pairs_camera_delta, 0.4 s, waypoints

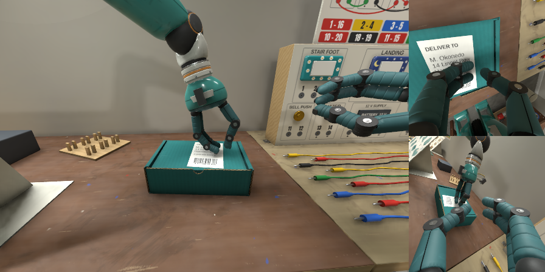R 195 -54 239, -81 -13 57, 45 -76 47, 18, tips 0 -18 146, 12 17 147, -12 17 147. L 39 18 348, 33 90 28, 91 -23 -33, 10, tips 0 14 145, 12 -13 147, -12 -13 147. Base. Head 0 22. Camera 1080, 0 -93 -37

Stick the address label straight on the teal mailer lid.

R: position x=-1 y=-1 z=+0 rotation rx=+0.1 ry=+0.0 rz=+0.0 grip=+1 thumb thumb_x=+0 thumb_y=+0 thumb_z=+0 index index_x=+0 index_y=+0 index_z=+0 middle middle_x=+0 middle_y=+1 middle_z=+0 | L: position x=+0 y=+2 z=+1 rotation rx=+0.3 ry=+0.0 rz=-0.1 grip=+1 thumb thumb_x=+0 thumb_y=+0 thumb_z=+0 index index_x=+0 index_y=+0 index_z=+0 middle middle_x=+0 middle_y=+0 middle_z=+0 | base forward=+0 left=+0 turn_left=+0.0 | head pan=-0.5 tilt=+0.0
